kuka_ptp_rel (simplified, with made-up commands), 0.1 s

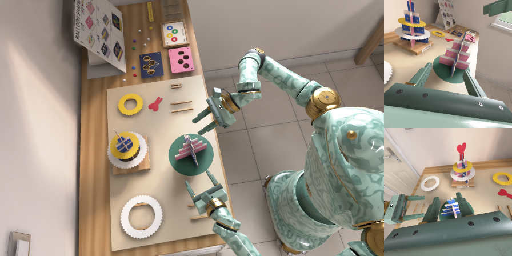R joints 103 57 -54 124 -148 97 20, 594 -219 240, 83 20 -52, 23 -97 -1, 40. L joints 88 24 -65 91 -100 45 -30, 626 -68 119, 28 -90 -34, -95 -30 2, 76. Torso joints 176. Base. Camera 665 221 1128, -5 -44 -90, -99 17 -3

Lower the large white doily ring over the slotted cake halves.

L: PTP_REL {A1 2.35, A2 2.73, A3 -1.98, A4 0.79, A5 -0.66, A6 4.45, A7 -0.05}
